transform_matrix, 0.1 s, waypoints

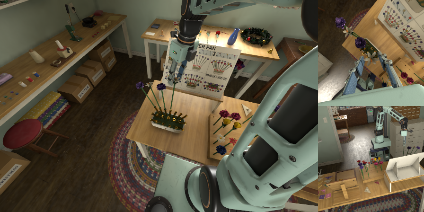R 425 219 394, -1 9 -100, 86 -51 -5, 50. Base. Camera -12 158 787, 54 18 -82, 32 -95 0
matrix: 0.510 0.860 -0.005 0.425 0.857 -0.507 0.091 0.219 0.076 -0.051 -0.996 0.394; gripper: 0.050
base: 0.000 0.000 0.000

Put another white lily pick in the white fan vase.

matrix: 0.519 0.855 -0.001 0.424 0.851 -0.516 0.098 0.218 0.083 -0.052 -0.995 0.380; gripper: 0.044
